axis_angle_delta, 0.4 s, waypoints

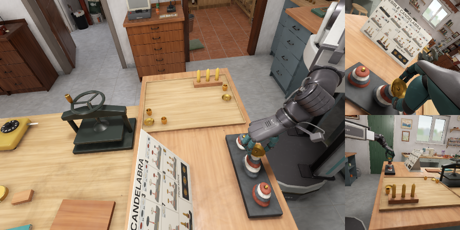R 433 513 958, 0 0 -100, 98 20 0, 46, tips 15 15 122, 24 76 123, 6 75 123, -8 28 64, -17 31 56. Base. Camera 612 905 1532, 17 -67 -72, -98 -15 -9

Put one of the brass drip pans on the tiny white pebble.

position: -0.1 0.1 0.0; rotation: 0.89 0.45 -0.01 0.2; gripper: 3.1; thumb: 0.1 1.9 -0.4; index: -0.1 -1.1 -0.1; middle: 0.0 -1.1 -0.3; ring: 0.0 0.0 -0.2; little: 0.0 0.0 0.1
base: 0.0 0.0 0.0
